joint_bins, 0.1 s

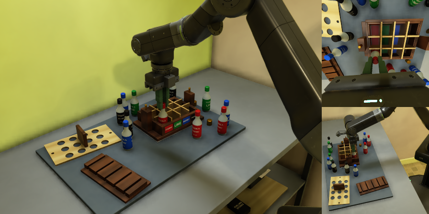R joints 43 53 58 0 69 -1, 474 -481 130, 0 1 -100, -67 -74 0, 16. Torso joints 507. Base. Camera 396 431 621, 8 -87 -48, -100 -8 -2

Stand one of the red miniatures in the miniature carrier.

128 128 128 128 128 128 63 128 128 128 128
